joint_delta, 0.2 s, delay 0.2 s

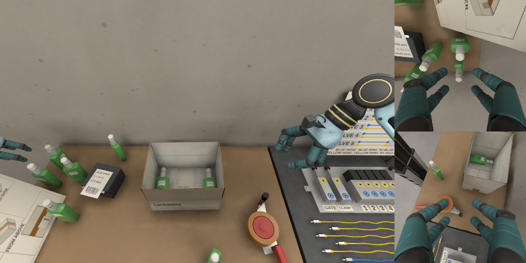R joints 29 61 -17 111 100 -102 23, 395 -249 350, -13 48 -87, 97 26 0, 40, tips 19 -28 131, 19 28 131, -19 28 131, -19 -28 131. L joints 50 77 -58 56 -82 62 56, 480 633 238, 34 -4 -94, 11 99 0, 44, tips 18 30 131, 19 -30 131, -19 -29 131, -19 30 131. Torso joints 919. Base. Head 0 49. Camera 125 1 757, 66 0 -75, 0 -100 0

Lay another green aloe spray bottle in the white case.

R498502502502501501501499t500500500i500500500m500500500r500500500 L499502500503501499501501t500500500i500500500m500500500r500500500 E500500
